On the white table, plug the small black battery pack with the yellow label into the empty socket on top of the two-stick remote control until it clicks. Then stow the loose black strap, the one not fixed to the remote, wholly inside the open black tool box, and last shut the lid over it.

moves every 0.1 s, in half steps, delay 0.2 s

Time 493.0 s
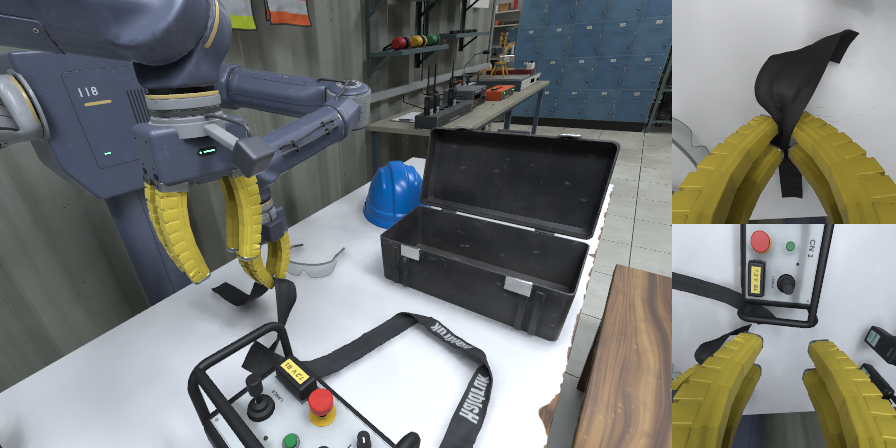C527 R464548331496600497428495430039e383473319 L460595392500600499440500420005e507526464

L502392501
L500392500
L504392500
L512390503e498430510
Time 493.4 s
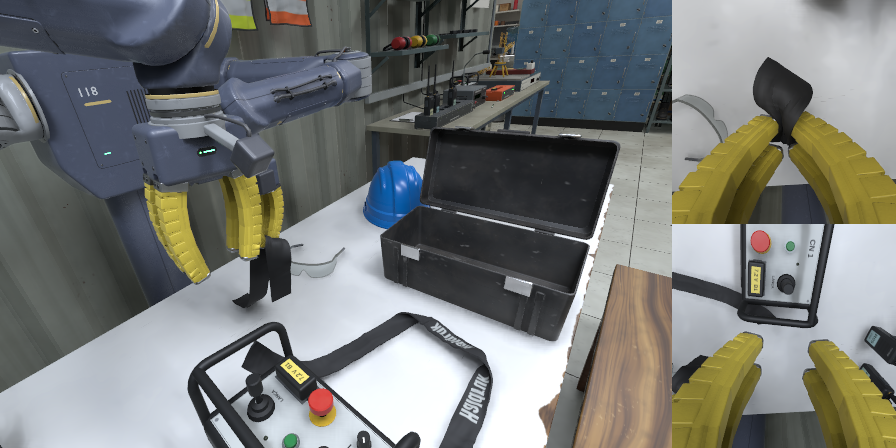C527 R464548331496600496428495430039e383473319 L460572392500600500440500420005e508510464

L525396508500496500500
L540402512501494498500
L560414518499494497500
L575428522499492497500
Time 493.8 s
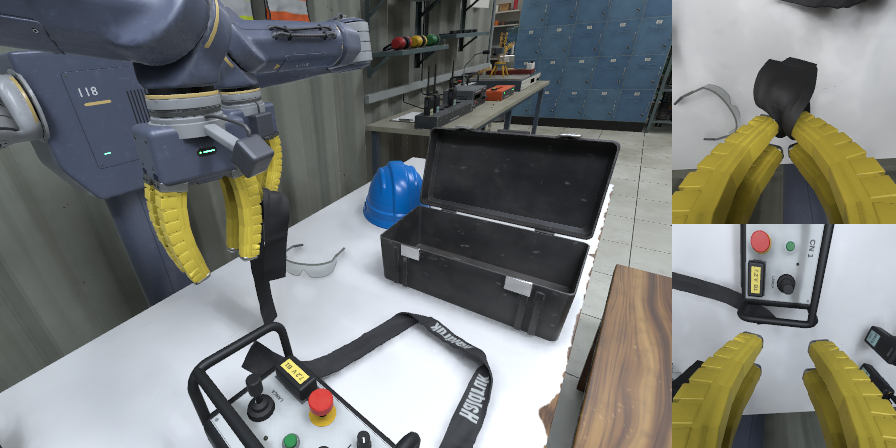C527 R464548331496600496428495430039e383473319 L465549394501600500441500419005e508494469

L590450528500490496500
L598466529500488496500
L602482531498488495500e511492558
L604494532498488495500
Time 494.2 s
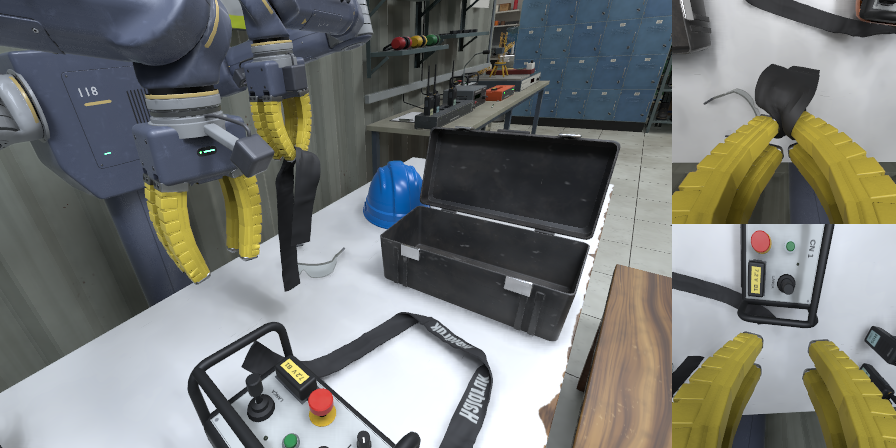C527 R464548331496600496428495430039e383473319 L483537399503600499447500415005e509485481

L606500533498488495500
L607500533499488493500
L606502533499488493500
L604502532498486495500
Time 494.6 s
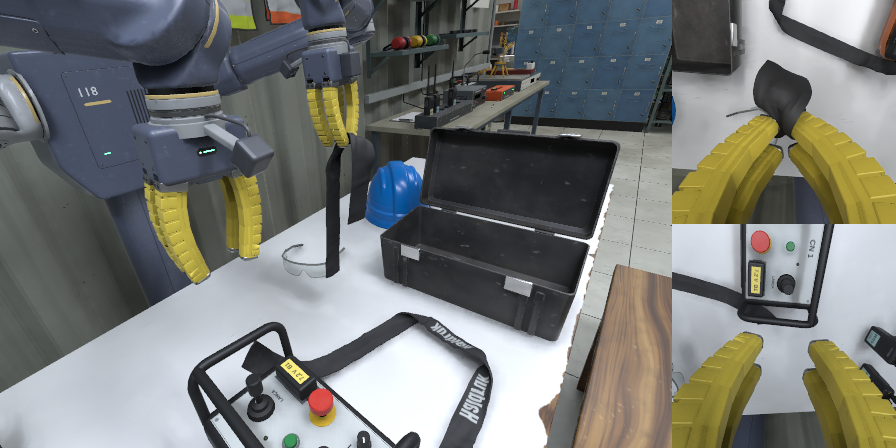C527 R464548331496600496428495430039e383473319 L506536406506600497455501411005e511485493

L604502532498486495500
L606502533499488493500
L604502530499488493500
L606502531499488493500e503510514
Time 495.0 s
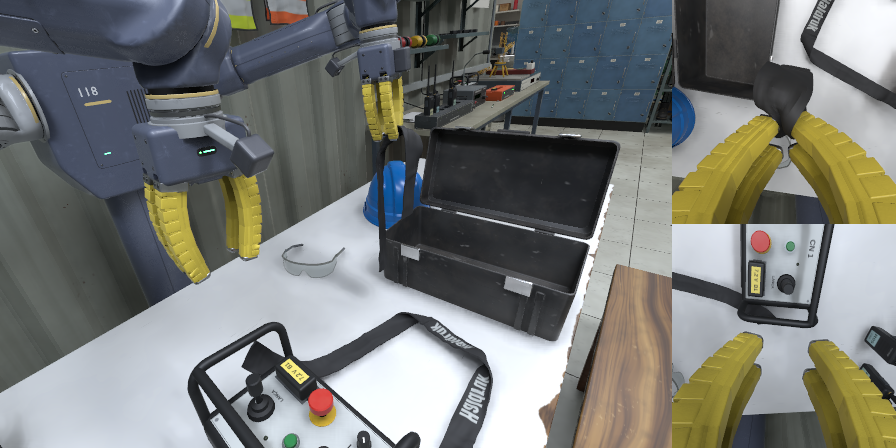C527 R464548331496600496428495430039e383473319 L529537412510599497463501407005e512486500

L606502533498488495500e503512508
L606502533498488495500e503510503
L598502529499488493500
L591502526499490493500
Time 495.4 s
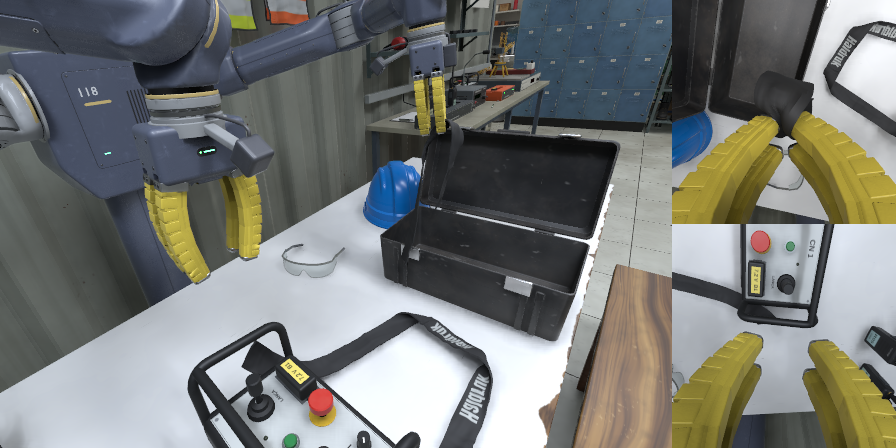C527 R464548331496600496428495430039e383473319 L551537419513599496472500404005e513488501

L571502521498492495500
L550502514500494496500
L528500505
hold
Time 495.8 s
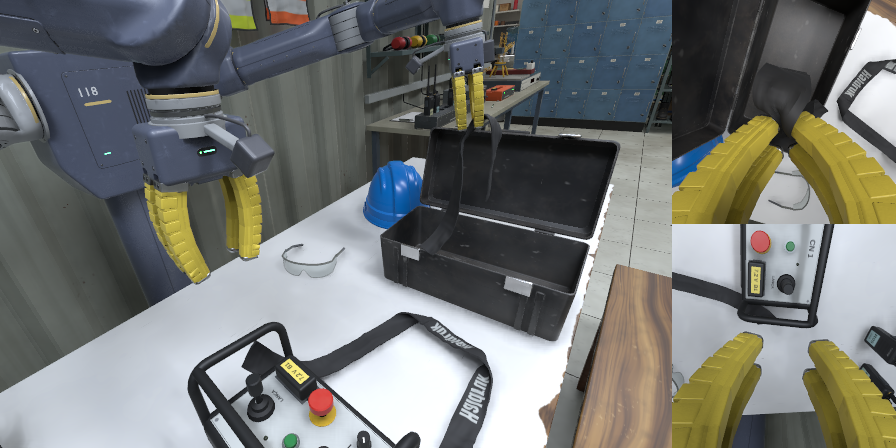C527 R464548331496600496428495430039e383473319 L567537424516599496478500402005e513489499

hold
hold
hold
hold
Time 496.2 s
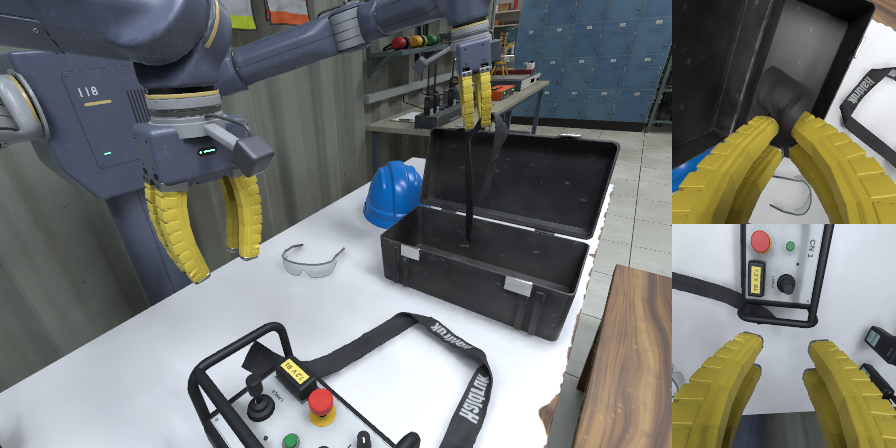C527 R464548331496600496428495430039e383473319 L569537424517599497478500402005e513488498

hold
hold
hold
hold
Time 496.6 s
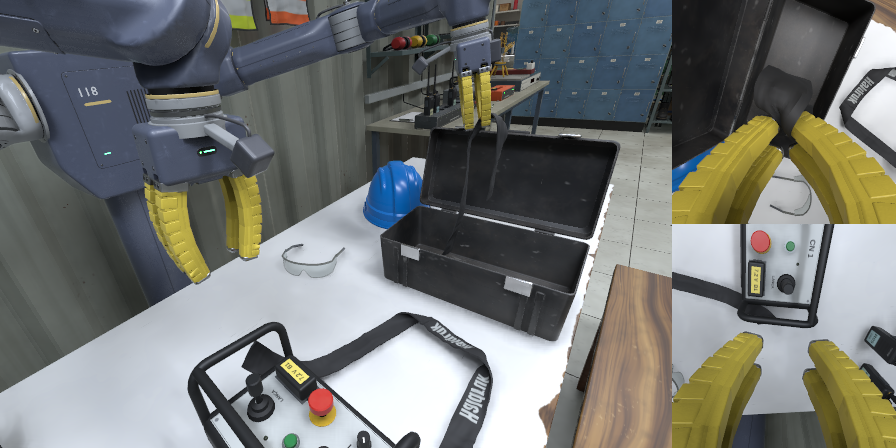C527 R464548331496600496428495430039e383473319 L569537424517598497478500402005e513488498

hold
hold
hold
hold
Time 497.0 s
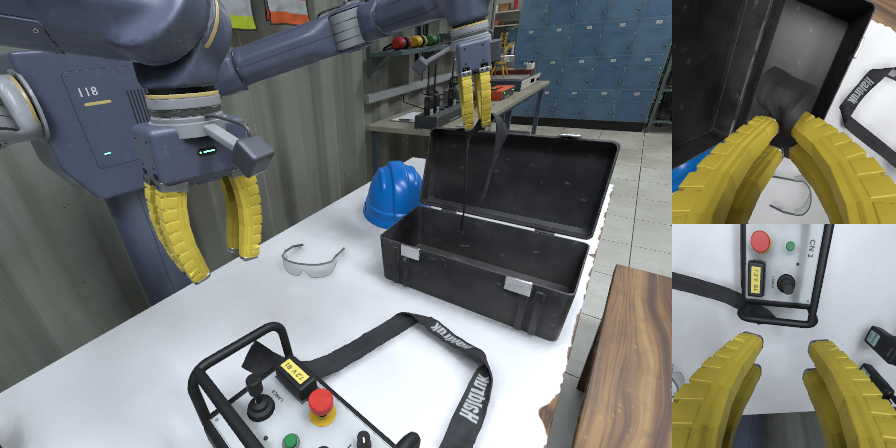C527 R464548331496600496428495430039e383473319 L569537424517598497478500402005e513488498

hold
hold
hold
hold
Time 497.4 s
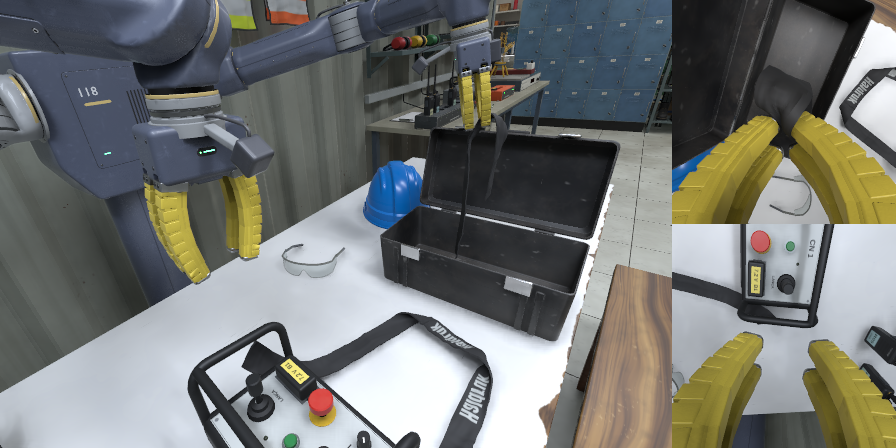C527 R464548331496600496428495430039e383473319 L569537424517598497478500402005e513488498

hold
hold
hold
hold
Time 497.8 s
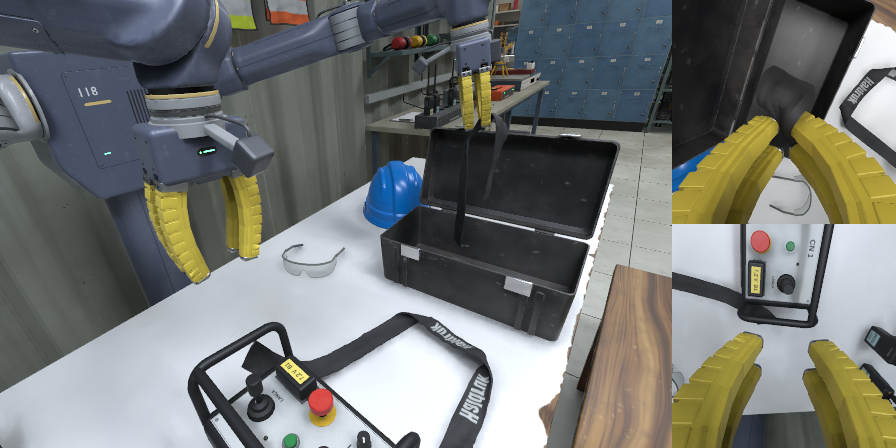C527 R464548331496600496428495430039e383473319 L569537424517598497478500402005e513488498

hold
hold
hold
hold
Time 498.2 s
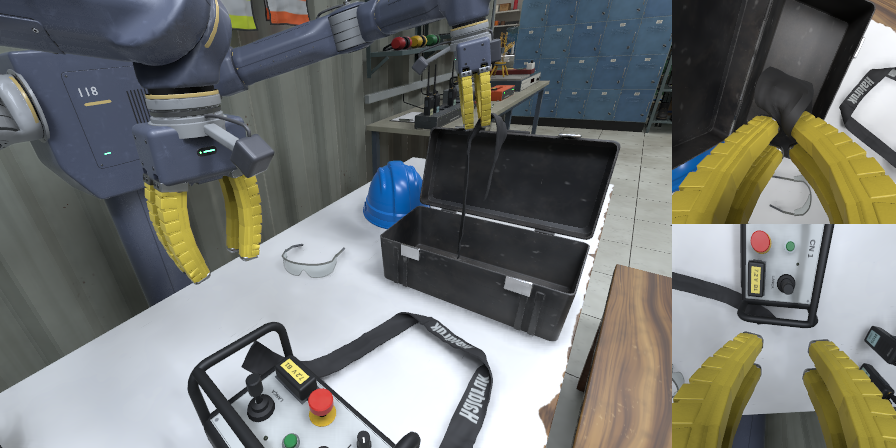C527 R464548331496600496428495430039e383473319 L569537424517598497478500402005e513488498

hold
hold
hold
hold
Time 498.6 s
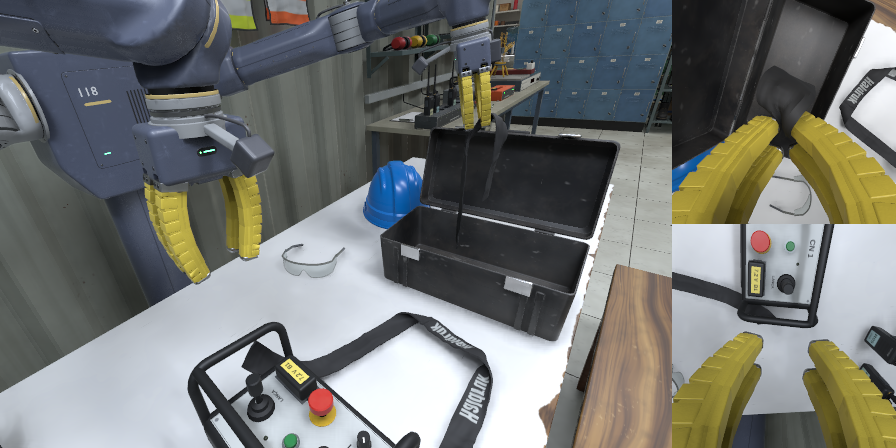C527 R464548331496600496428495430039e383473319 L569537424517598497478500402005e513488498

hold
hold
hold
hold
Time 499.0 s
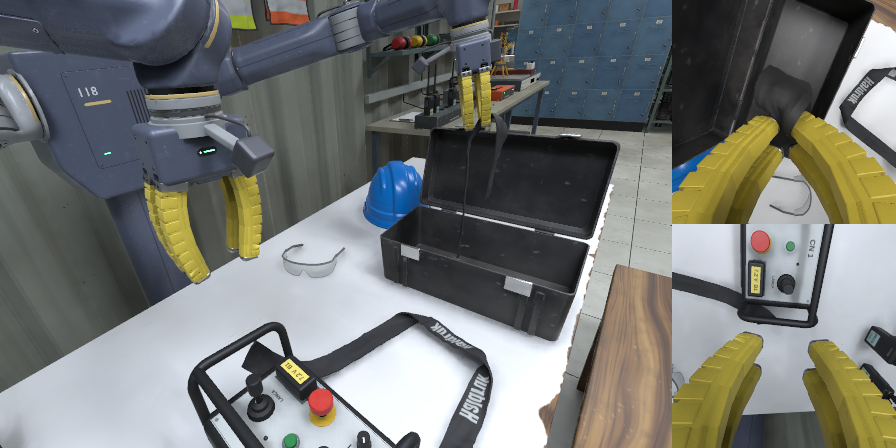C527 R464548331496600496428495430039e383473319 L569537424517598497478500402005e513488498

hold
hold
hold
hold
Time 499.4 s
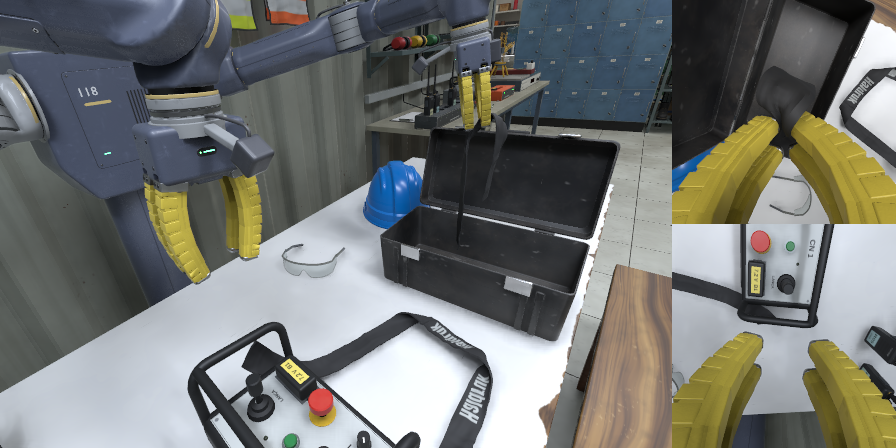C527 R464548331496600496428495430039e383473319 L569537424517598497478500402005e513488498

hold
hold
hold
hold
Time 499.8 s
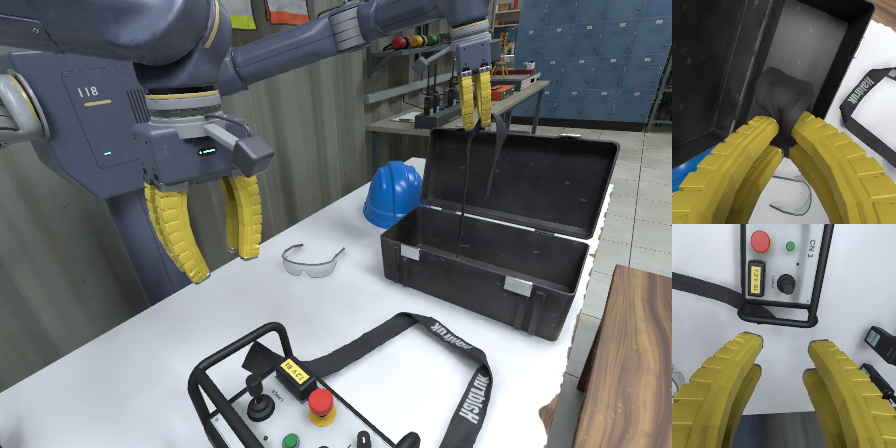C527 R464548331496600496428495430039e383473319 L569537424517598497478500402005e513488498

hold
hold
hold
L500518500
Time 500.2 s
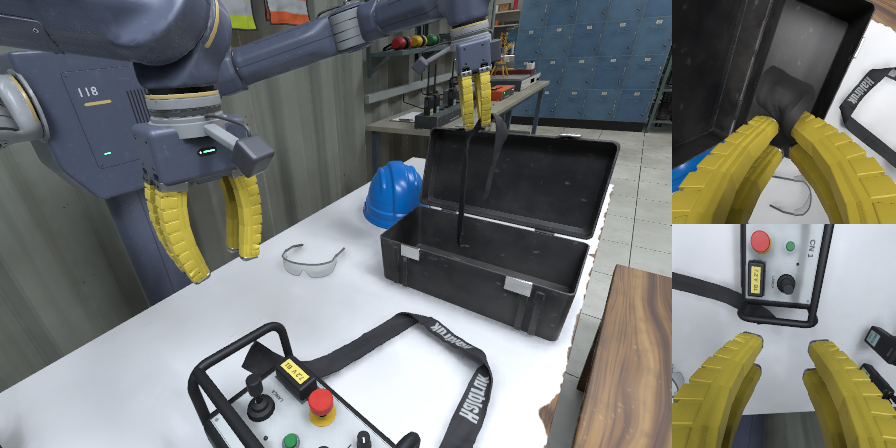C527 R464548331496600496428495430039e383473319 L569537424517598497478500402005e513488498

L500538500
L500564500
L502580501
L500592500
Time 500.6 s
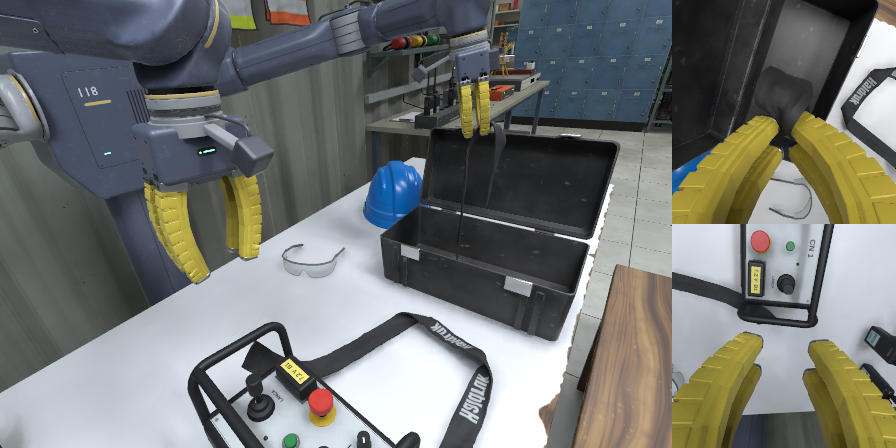C527 R464548331496600496428495430039e383473319 L569545424517599497478500402005e513493499

L500596500
L500598500
L499596502
L497592501e502560505
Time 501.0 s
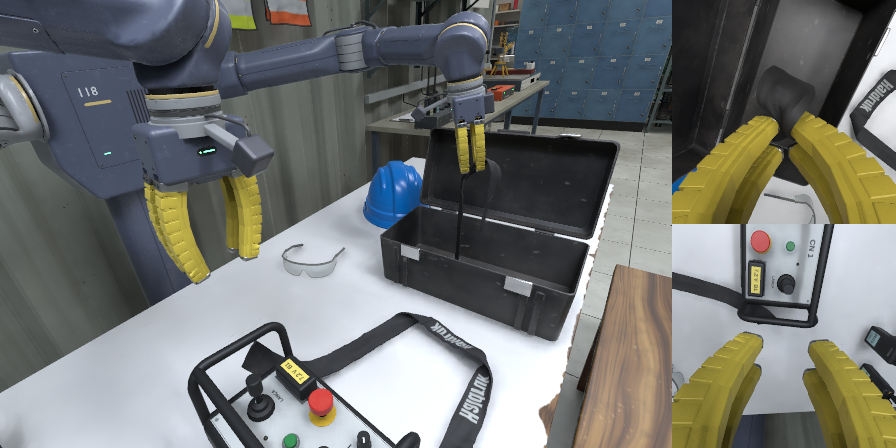C527 R464548331496600496428495430039e383473319 L569565424517599497478501402005e515504500

L497588501
L497582501
L497578501
L497574501
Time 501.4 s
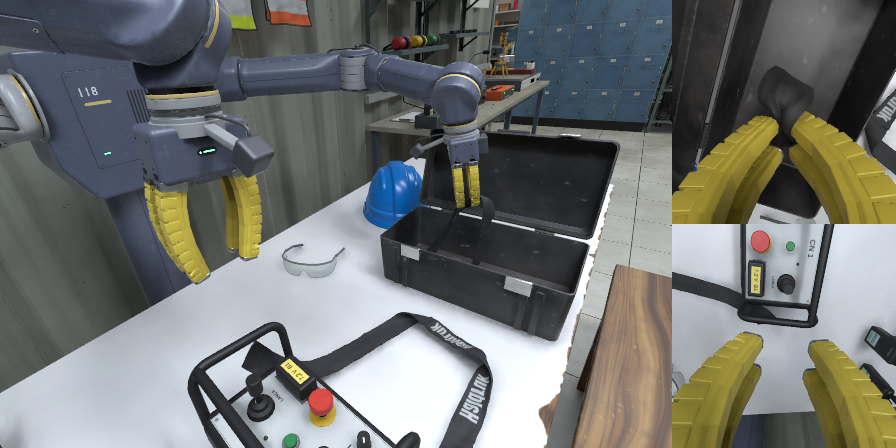C527 R464548331496600496428495430039e383473319 L568584424517599497479501402005e515515500

L497574501
L496574500
L495576502
L497574503
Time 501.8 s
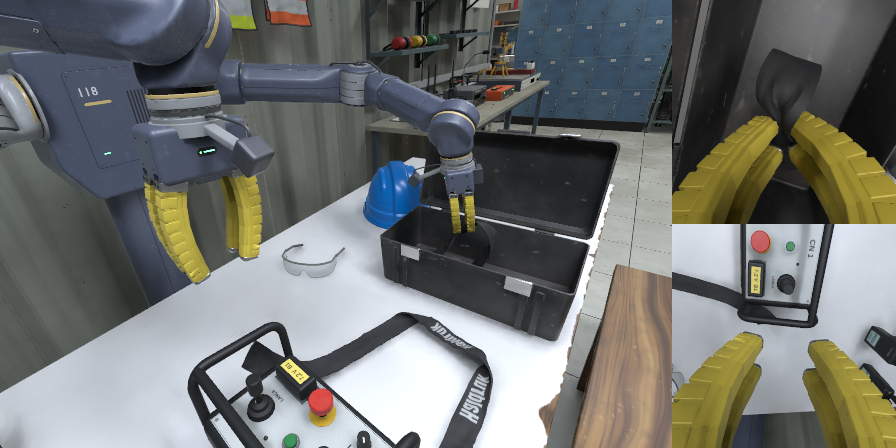C527 R464548331496600496428495430039e383473319 L568600425517599497479501402005e515524499

L497570501
L497556501
L497540501
L497520501
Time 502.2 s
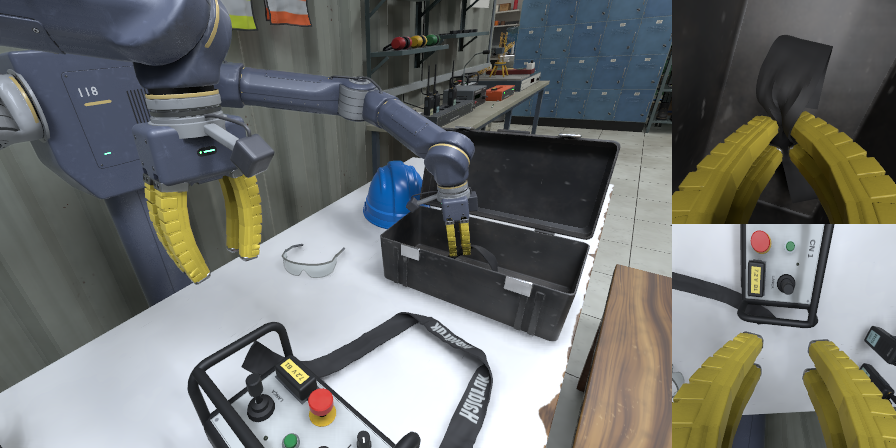C527 R464548331496600496428495430039e383473319 L567615425517599497479500402005e513533497

hold
L500500500
hold
L500500500500500500540
L500498500500500500540
L500498500500500500540
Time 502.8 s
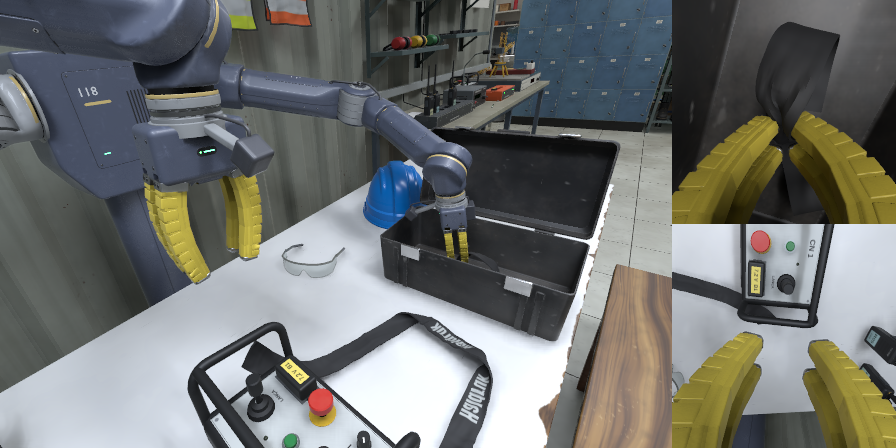C527 R464548331496600496428495430039e383473319 L567618425517598497478500402005e513534497

L502496501500500500540
L500492500500500500540
L499478502500500500540
L497462503500500500540
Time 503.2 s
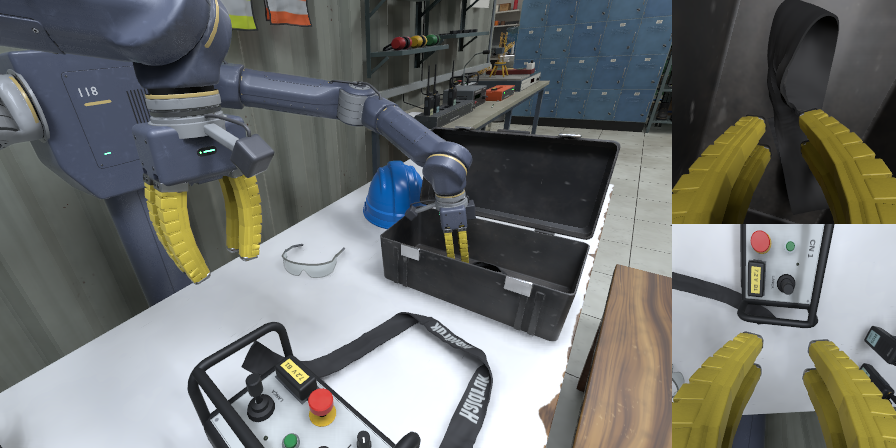C527 R464548331496600496428495430039e383473319 L567617425517598497478500402041e513534497

L493438506500498500534
L491418507
L491402507499500502500e506450528
L490398509
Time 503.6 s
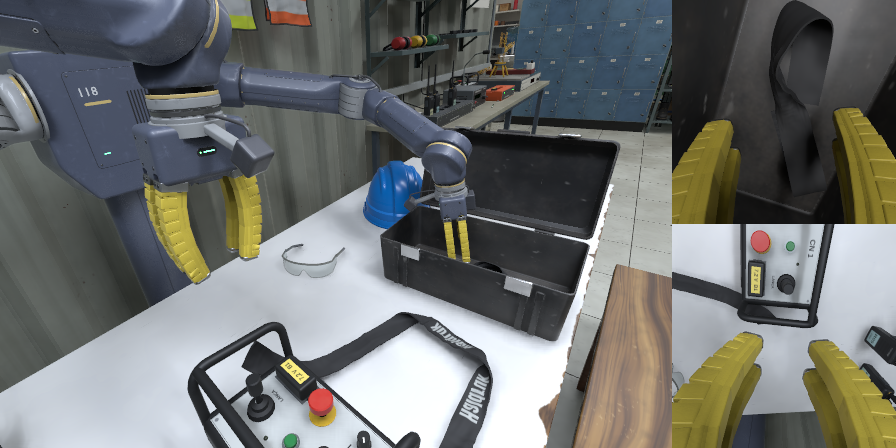C527 R464548331496600497428495430039e383473319 L566607426517598497479500402095e515526502

L489396515498502499500
L486398523497502497500
L484402533493504495500
L483408543487506495500
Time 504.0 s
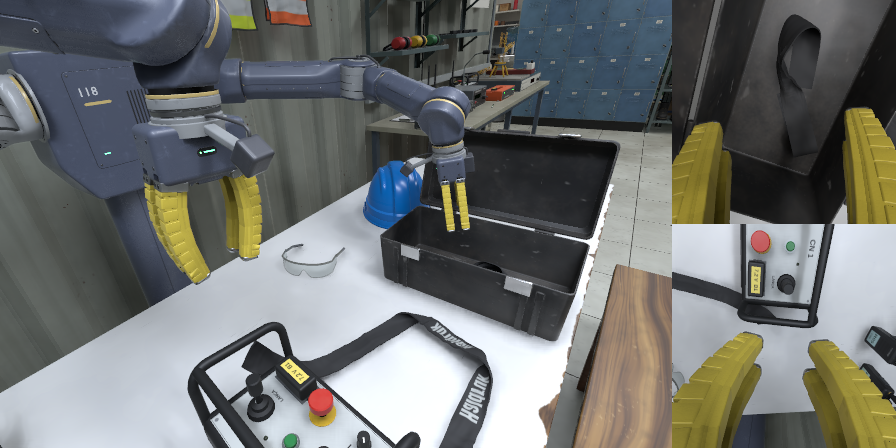C527 R464548331496600497428495430039e383473319 L563585429518598495478499402096e515514510

L480412554484506491500
L477418562483508489500
L478420564481510488500
L477422566479510487500
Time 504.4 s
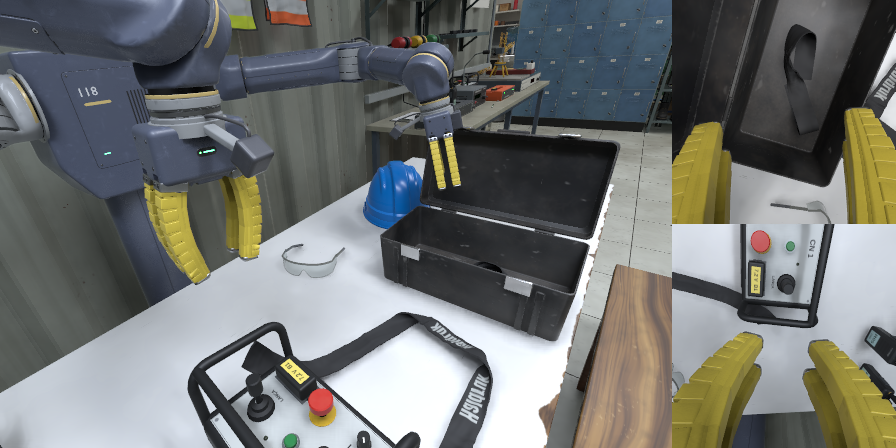C527 R464548331496600497428495430039e383473319 L559565438524596485474492404096e512507530

L477422566479510487500
L479422567480508490500
L490430576480508490500
L505444582482508491500
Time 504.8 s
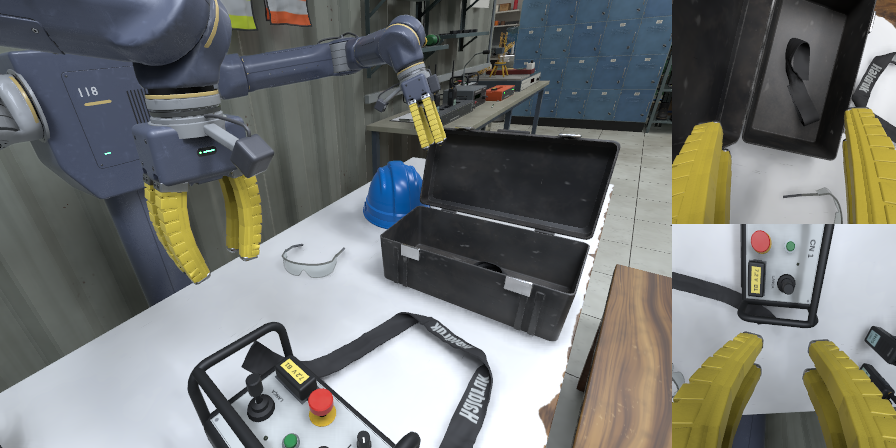C527 R464548331496600497428495430039e383473319 L554548453532590469466480408096e504505553

L529468588490506494500
L547490586495502496500
L555508581
L552514569498500499500
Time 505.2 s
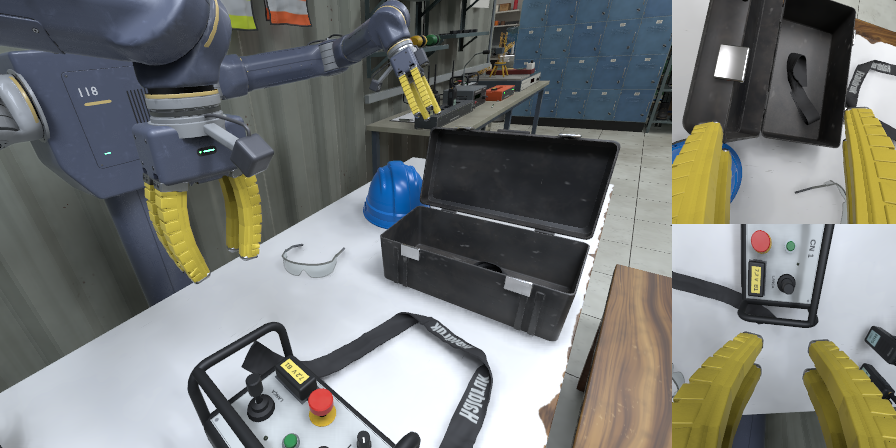C527 R464548331496600497428495430039e383473319 L558538470535584459460473412096e495507569

L542512552
L528508533
L513504516
hold
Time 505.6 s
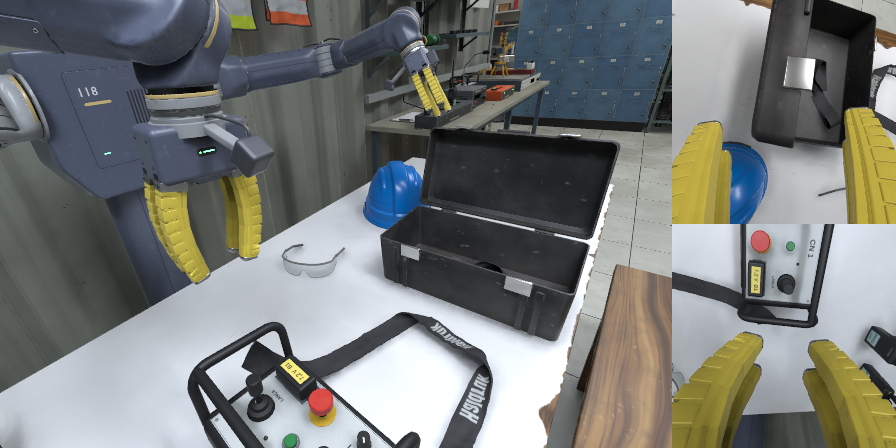C527 R464548331496600496428495430039e383473319 L568540483535583457460472413096e492509573

hold
L500500500
L501502498
L507516492
L513530484
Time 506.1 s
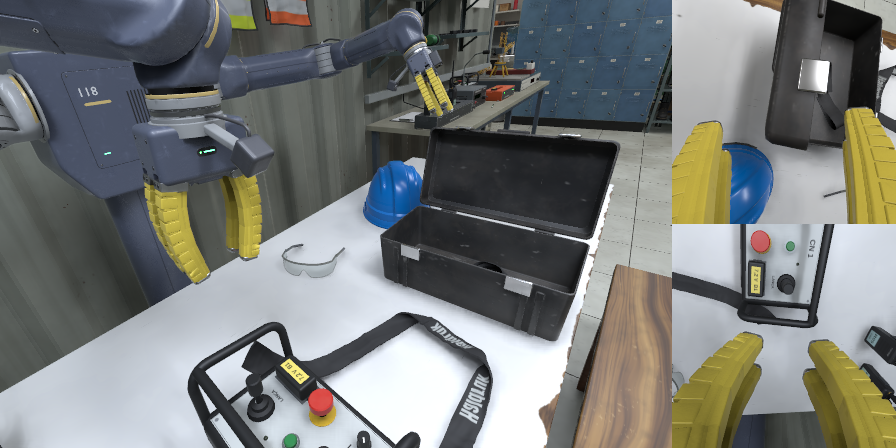C527 R464548331496600496428495430039e383473319 L569541485536583458460473413096e492509573

L518544477
L521552474
L524556473
L520550472503500497500
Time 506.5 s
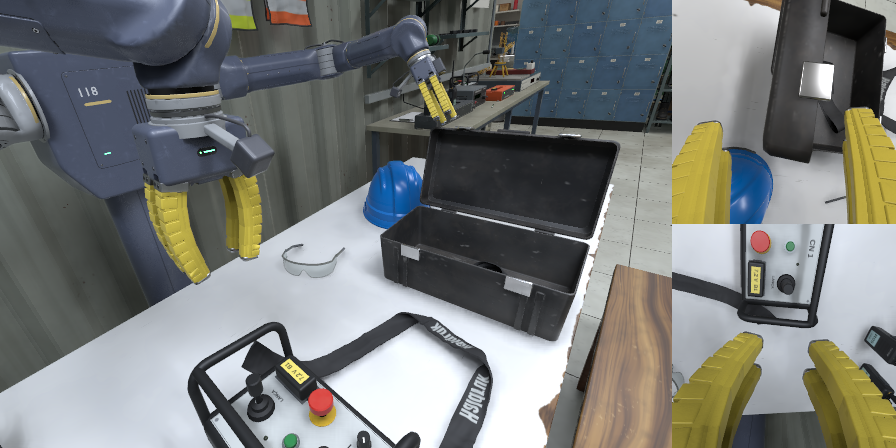C527 R464548331496600496428495430039e383473319 L572548481535583458460473413096e495511569

L505526472510500491500
L488502471519500486500
L479486472523500481500
L475484470525500480500
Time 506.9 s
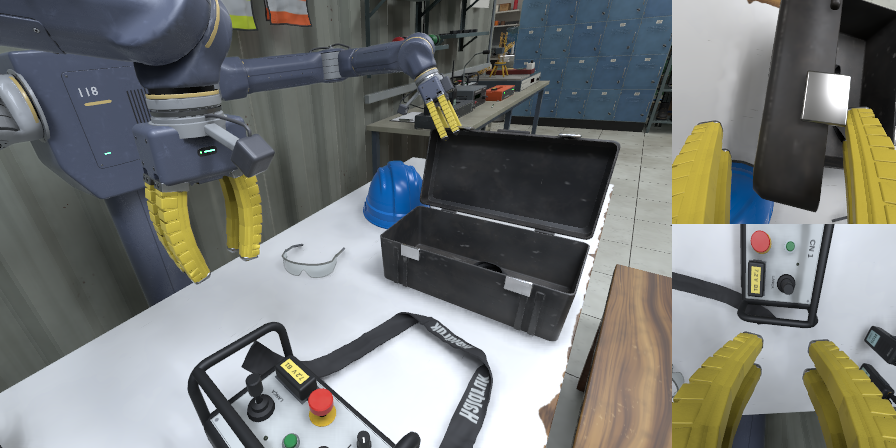C527 R464548331496600496428495430039e383473319 L574556475539584462459479411096e498512565

L475484470525500480500
L474486468525500480500
L474488468525500480500
L475492466525500480500e522476457
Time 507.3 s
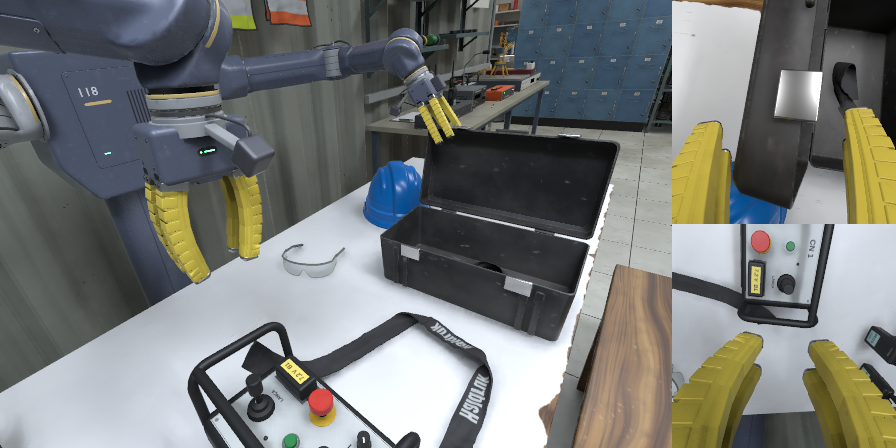C527 R464548331496600496428495430039e383473319 L569553469551583477457501410096e501509559

L473494465525498480500e522472453
L473494465525498482500e522466446
L472498467525500482500e522460442
L470500464525500482500e520452435
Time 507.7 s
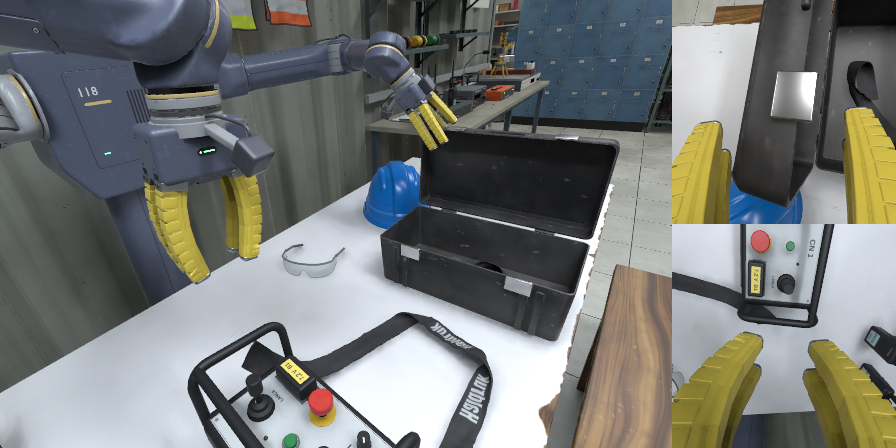C527 R464548331496600496428495430039e383473319 L564551462563577491459524412096e506503549

L463510454526502489500e522442416
L456522445529502497500e522432394
L452536439531502504500e519432376
L450548438529502510500e514454372
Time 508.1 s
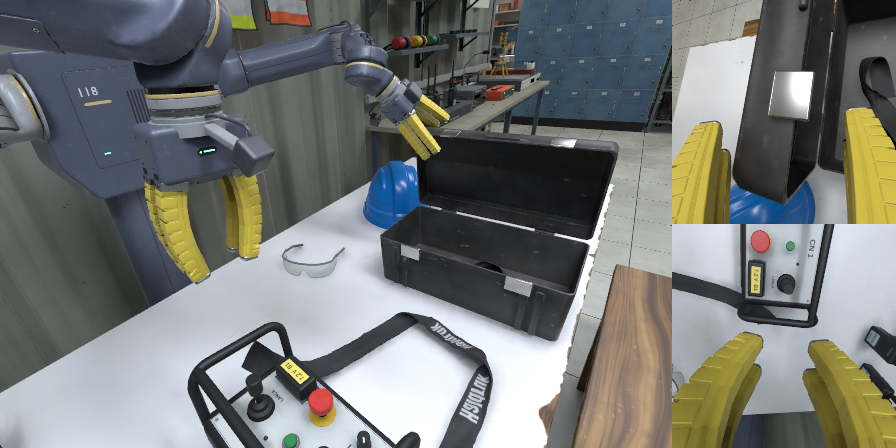C527 R464548331496600496428495430039e383473319 L556552453571570504462544419096e510491532

L453558440528502511500
L457566446528500511500
L460570449527500509500
L461568452524502505500
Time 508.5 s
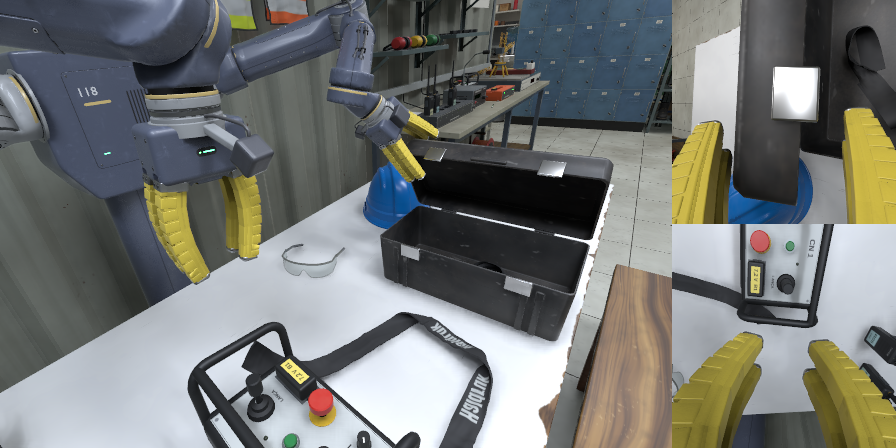C527 R464548331496600496428495430039e383473319 L546562441568571519458558430096e512486505

L470566464517502505500
L476562473514500503500e501540435
L482552482510500502500
L485542483508502501500
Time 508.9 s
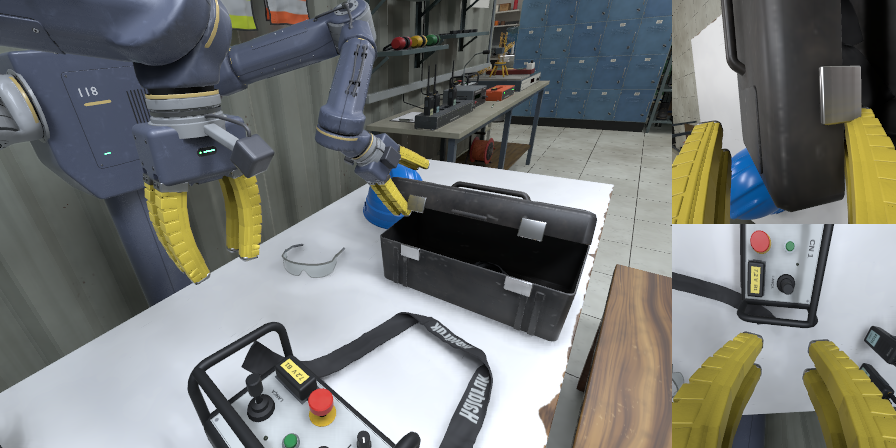C527 R464548331496600496428495430039e383473319 L539577432566569530456567441096e512492485

L487530484
L484522481504500502500
L483510478
L481502477
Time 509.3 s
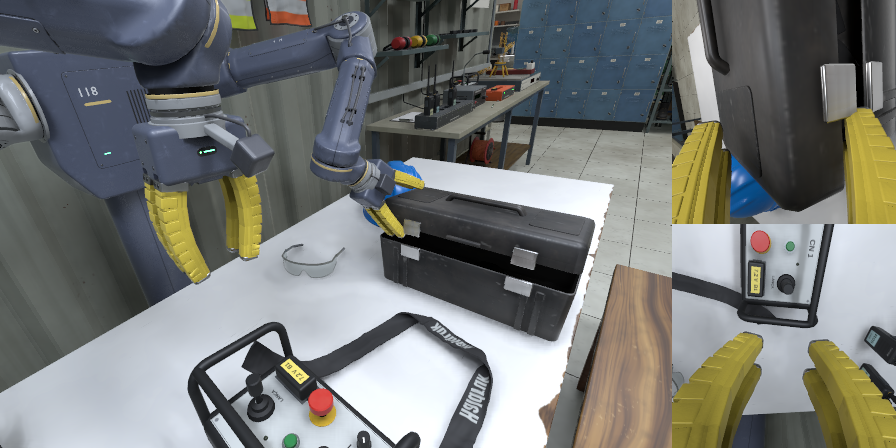C527 R464548331496600496428495430039e383473319 L535586428566568534456571445096e511497477

L482494480
L485488483
L493490491
hold
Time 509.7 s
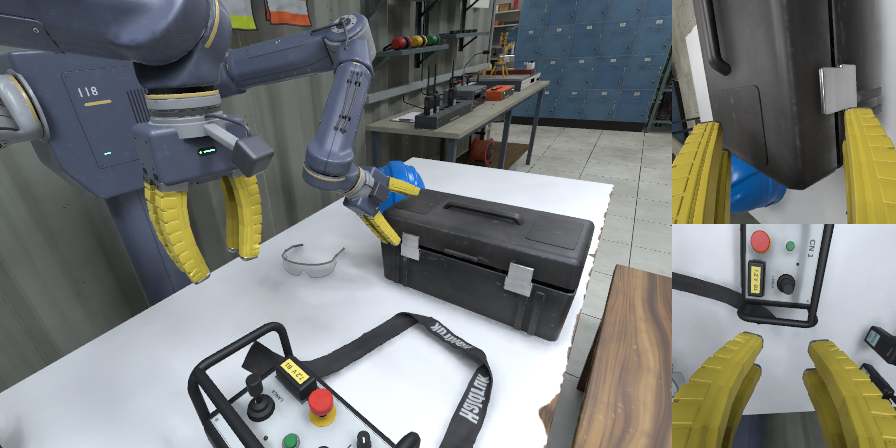C527 R464548331496600496428495430039e383473319 L532585424565567534456571445096e509496472

hold
hold
L500482500500500500460
L500462500499500502460
